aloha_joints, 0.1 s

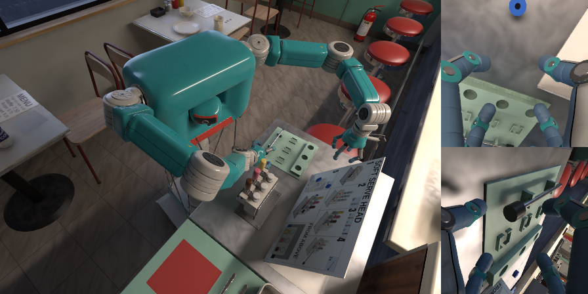R joints 95 14 -115 106 -24 -16 146, 281 152 911, -6 81 -58, 46 54 71, 74, tips 0 -43 123, 44 0 123, 0 44 123, -44 0 123. L joints 71 65 -69 88 -89 85 29, 507 346 983, 0 -1 -100, 99 -15 0, 65, tips 0 39 123, 39 0 123, 0 -39 123, -39 0 123. Torso joints 493. Base. Camera 578 -403 1699, -44 43 -79, 66 75 4
[1.242, 1.136, -1.210, 1.544, -1.553, 1.476, 0.508, 0.52, 0.000, 0.039, 0.123, 0.039, 0.000, 0.123, 0.000, -0.039, 0.123, -0.039, 0.000, 0.123, 1.658, 0.238, -2.001, 1.854, -0.422, -0.287, 2.547, 0.59, 0.000, -0.043, 0.123, 0.044, 0.000, 0.123, 0.000, 0.044, 0.123, -0.044, 0.000, 0.123, 0.493, 0.000, 0.000, 0.000]

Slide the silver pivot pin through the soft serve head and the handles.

[1.230, 1.085, -1.218, 1.353, -1.569, 1.451, 0.793, 0.52, 0.000, 0.039, 0.123, 0.040, 0.000, 0.123, 0.000, -0.039, 0.123, -0.039, 0.000, 0.123, 1.671, 0.235, -2.008, 1.858, -0.443, -0.294, 2.579, 0.59, 0.000, -0.044, 0.123, 0.044, 0.000, 0.123, 0.000, 0.044, 0.123, -0.044, 0.000, 0.123, 0.492, 0.000, 0.000, 0.000]
